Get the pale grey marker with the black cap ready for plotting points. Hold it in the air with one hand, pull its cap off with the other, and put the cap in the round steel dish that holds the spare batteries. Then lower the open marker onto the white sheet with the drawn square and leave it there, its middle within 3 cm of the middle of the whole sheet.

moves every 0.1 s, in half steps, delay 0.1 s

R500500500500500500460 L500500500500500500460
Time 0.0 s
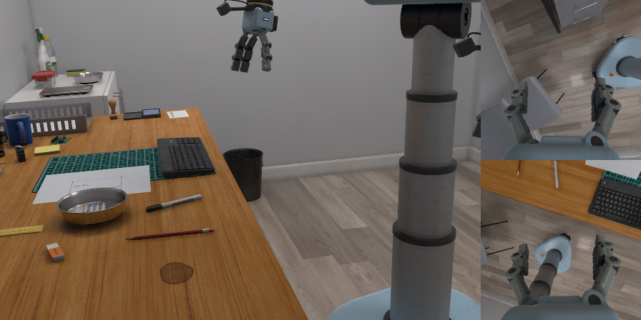C518 R502549581485597479451511586104e499490672 L594564455474596492514512598104e652537520

R493500496497500501460 L492502499501500503460
R481498486494500505460 L478504495503498505460
R462498473491500510460 L456508492505496510460
R442498459487502515460 L432510489507496517460
R426498449486502519473 L418512489510494520466
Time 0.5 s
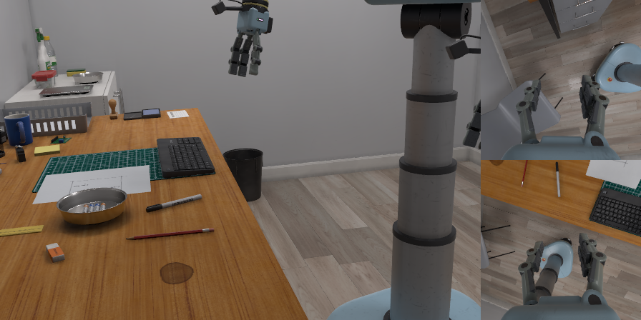C518 R496549577481595475450513586056e500492671 L587565454469595495512509599063e649537519

R419496445485502520500 L409510490512492523500
R415496444485502520500 L404508493512492523500
R415494444485502522500 L403506496512492523500
R417496444486502523500 L404504499512492523500
R420498441491502522500 L405500503512492523500
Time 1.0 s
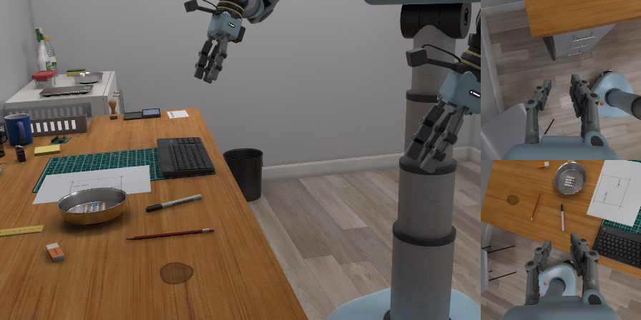C518 R474549563464586464449515585036e507511662 L562568453452588502504499600036e636532515

R428498437493502521500 L406496506512492521500
R436500436495500522500 L411496510511492518500
R450500444496498518500 L427496511510492516500
R469500459498498512500 L449494509507494513500
R486498477 L473494506504496508500
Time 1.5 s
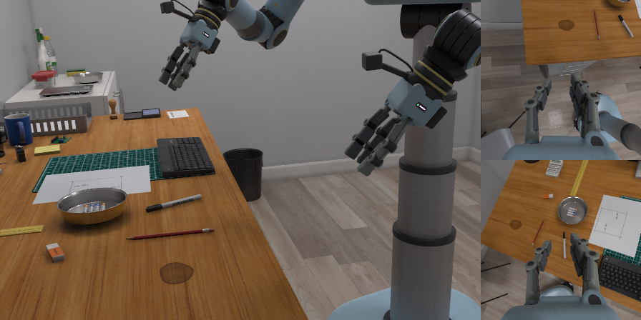C518 R458549548452578460446510584036e515528642 L540568455438578508498489599036e624526513

R497498491 L489496503
R500498500499500502500
hold
hold
L502500501
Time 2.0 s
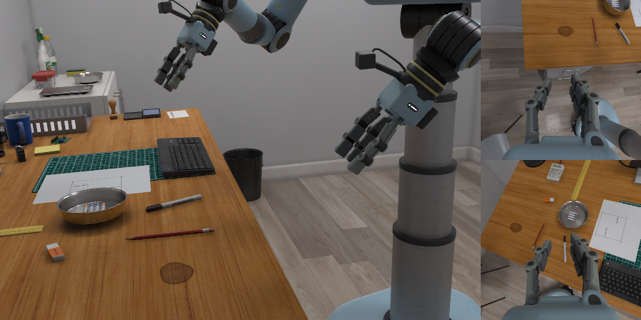C518 R457549546450577460446509584036e516530637 L538568455437577508497488599036e623525513

hold
L502500501
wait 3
R500500500 L502498501
R500504500
R500508500e501510498 Le498508499
R502514501e500516500 L500498500e498516499
R502516501e500520500 Le498520499
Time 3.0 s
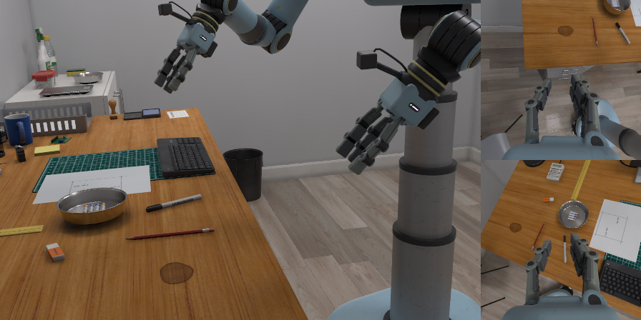C518 R457551546450577460446509584036e517531637 L538568455437577508497488599036e623526513

R500520500e500522500 Le496520499
R500524500e500526500 Le496524499
R500528500e500530500 Le496528499
R500530500e498534499 Le495530496
R500534500e497536501 L499498502e495534496
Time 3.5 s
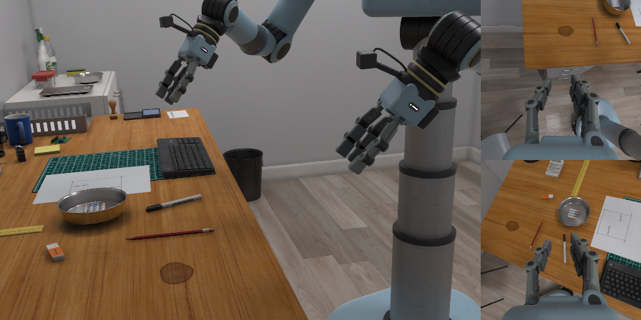C518 R457558546450577460446509584036e516539637 L538567455437577508497488599036e622534513

R502538501e499538502 Le493536496
R502540501e499540502 L500498500e494536494
R499542502e499542502 Le494536494
R499544502e499542502 Le492536491
R500544500e500542500 Le492536491
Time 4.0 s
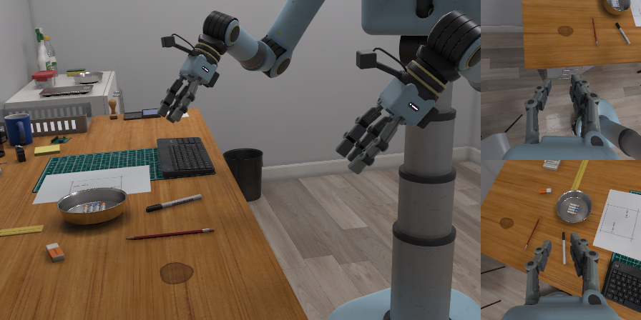C518 R456568546450577460446509584036e516547638 L538567455437577508497488599036e621542512

R502544501e500544500 Le492534491
R502544501e500544500 Le490534491
R500546500e499544502 Le490534491
R500544500e499542502 Le491534489
R499544502e497542501 Le491532489
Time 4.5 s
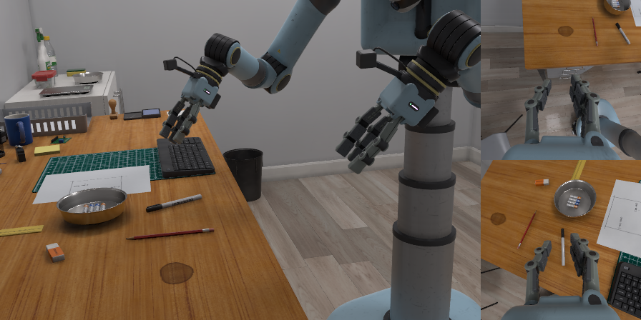C518 R457581546450577460446509584036e516559638 L538567455437577507497488599036e619551510

R501542503e497542501 Le489532488
R502540501e496542501 L499498502e489532488
R500536500e494540500 Le489532488
R500532500e491538501 Le490530486
R500530500e493534502 L500500500e490528486
